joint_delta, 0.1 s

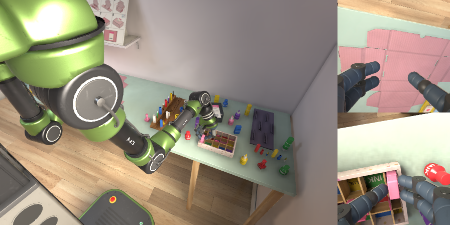R joints 5 14 89 -33 -95 -106, 556 -308 71, 0 11 -99, -9 99 11, 14, tips 0 -16 144, 12 14 146, -12 16 146. L joints 18 -8 132 -50 -101 -108, 378 429 194, 17 23 -96, -28 94 17, 39, tips 0 29 145, 12 -27 146, -12 -27 146. Torso joints 651. Base. Camera -44 -506 792, 61 42 -67, 56 -83 -1

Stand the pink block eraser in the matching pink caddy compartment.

R500500500500500500499t500500500i500500500m500500500 L500500500500500500501t500500500i500500500m500500500
